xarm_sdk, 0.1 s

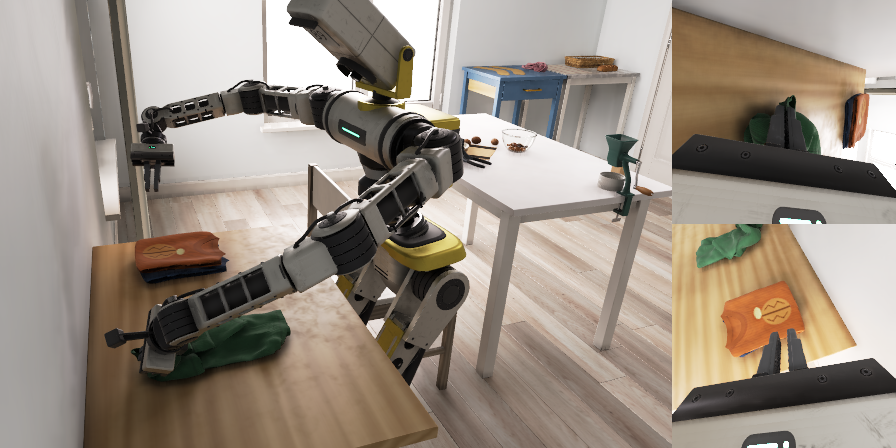R 462 -447 168, 24 69 -68, 95 -30 4, 11. L 599 115 48, 20 -69 -70, -35 -71 61, 3. Base. Camera 713 1041 710, -44 -80 -41, -88 47 3
right.set_servo_cartesian([462.1, -446.9, 168.3, 176.6, -46.8, 75.2])
right.set_gripper_position(85)
left.set_servo_cartesian([599.2, 115.1, 47.8, 138.9, -22.4, -7.8])
left.set_gripper_position(19)
base.move(0.0, 0.0, 0.0)

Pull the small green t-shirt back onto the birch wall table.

right.set_servo_cartesian([474.9, -447.4, 134.8, 177.7, -41.7, 73.5])
right.set_gripper_position(54)
left.set_servo_cartesian([599.1, 115.1, 47.7, 138.8, -22.4, -7.7])
left.set_gripper_position(0)
